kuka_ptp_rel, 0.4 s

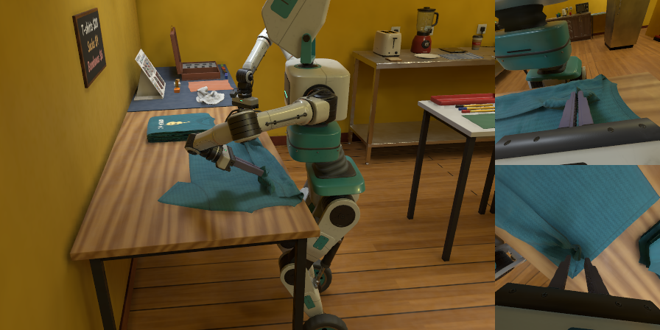R joints -26 130 10 136 -76 51 10, 308 -293 66, 0 0 -100, 70 -71 0, 34. L joints 92 38 -117 92 -38 99 -127, 257 178 76, -87 -12 -48, -14 99 0, 5. Torso joints 331. Base. Camera 293 1576 734, 0 -91 -41, -100 0 -2

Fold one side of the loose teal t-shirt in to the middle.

R: PTP_REL {A1 -2.39, A2 0.51, A3 -0.09, A4 -0.11, A5 -2.16, A6 -1.77, A7 1.54}
R: GRIP(30.9)
L: GRIP(6.5)
